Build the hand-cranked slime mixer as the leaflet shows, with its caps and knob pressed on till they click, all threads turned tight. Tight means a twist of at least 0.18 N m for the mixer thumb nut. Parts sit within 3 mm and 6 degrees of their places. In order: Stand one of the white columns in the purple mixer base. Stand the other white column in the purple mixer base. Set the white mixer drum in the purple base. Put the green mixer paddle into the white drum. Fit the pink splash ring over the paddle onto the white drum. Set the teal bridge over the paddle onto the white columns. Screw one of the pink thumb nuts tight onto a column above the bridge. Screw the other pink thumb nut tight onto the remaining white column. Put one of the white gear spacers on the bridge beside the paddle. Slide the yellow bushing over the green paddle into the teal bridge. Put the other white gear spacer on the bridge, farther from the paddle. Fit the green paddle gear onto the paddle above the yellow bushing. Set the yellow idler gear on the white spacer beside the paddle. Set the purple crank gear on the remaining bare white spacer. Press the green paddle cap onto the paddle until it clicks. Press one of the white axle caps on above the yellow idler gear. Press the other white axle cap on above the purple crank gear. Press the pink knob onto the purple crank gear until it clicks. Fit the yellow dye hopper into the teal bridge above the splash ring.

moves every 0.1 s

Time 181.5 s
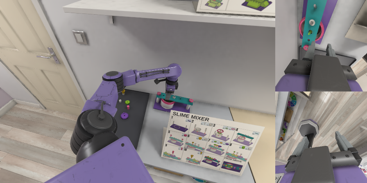C546 R614603192500600500554500416094e544506208 L548654386501600502488502401040e469592356 E558546

L436514466498483501500e435476495
L436516466498483500500e439471491
L436516466498484500500
L435516466499484500500
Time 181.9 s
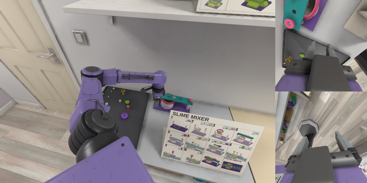C546 R614603192500600500554500416094e543506208 L527658375501600501506501400040e448584354 E558546

L436516466499484500500
L436516466499483501500
L436516466498484501500
L436516466498484500500e470457476
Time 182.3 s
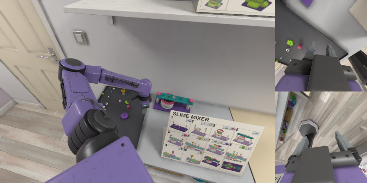C546 R614603192500600500554500416094e544506208 L506664364500600501525501403040e433570347 E558546

L436516467499484500500e474457475
L436516466499484500500e480459475
L436516466499484500500
L436515466499484500500
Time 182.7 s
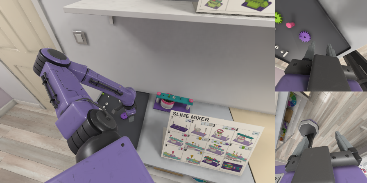C546 R614603192500600500554500416094e544506208 L485669353500600500542500409040e426556339 E558546

L437515467500484500500
L437515467500484500500
L438516468500484500500e491480480
L441518469499485500500
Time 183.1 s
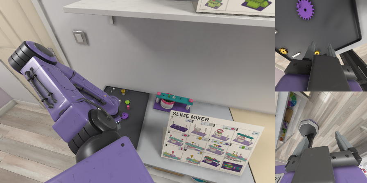C546 R614603192500600500554500416094e543506208 L464674342501600501558500418040e421548331 E558546

L448520473499486501500
L464523481
L481523490
L494517496500499500500
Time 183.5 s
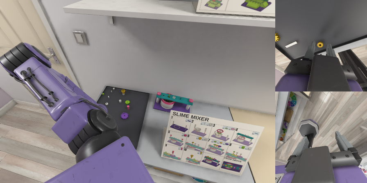C546 R614603192500600500554500416094e544506209 L451682335500600500567500426040e419549329 E558546

L498509500
L500503500
hold
hold
